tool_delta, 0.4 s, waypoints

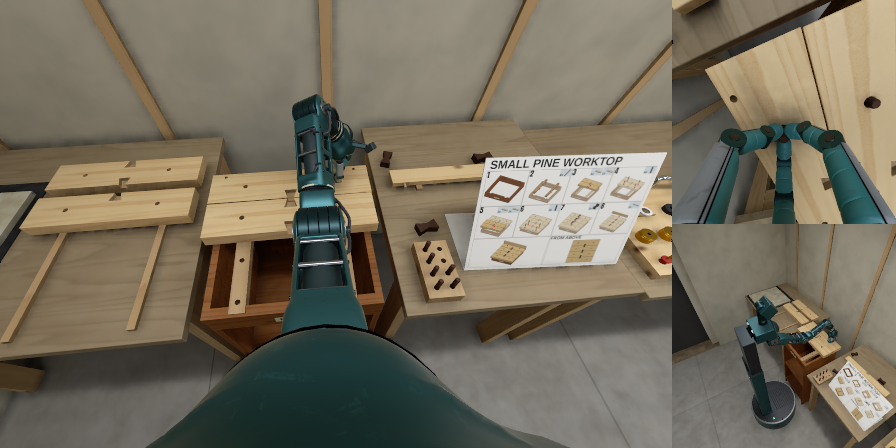R -1 582 584, 0 100 1, -71 1 -71, 5, tips 0 -10 151, 8 5 152, -11 6 151. Base. Camera 698, 0 82 58, 100 0 0

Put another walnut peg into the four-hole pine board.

R500500503500500500501t500499500i501500500m499500500 B500500500
